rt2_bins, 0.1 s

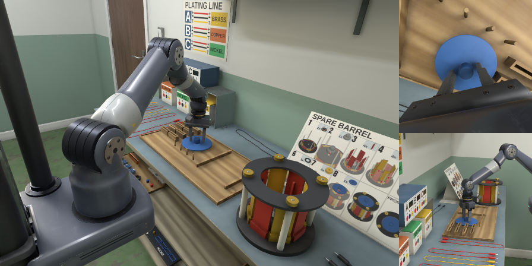R 588 276 40, 0 1 -100, -70 71 0, 50. Base. Camera -73 -557 605, 56 70 -45, 79 -61 4

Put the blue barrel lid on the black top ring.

0 128 128 128 128 128 128 140 128 128 128
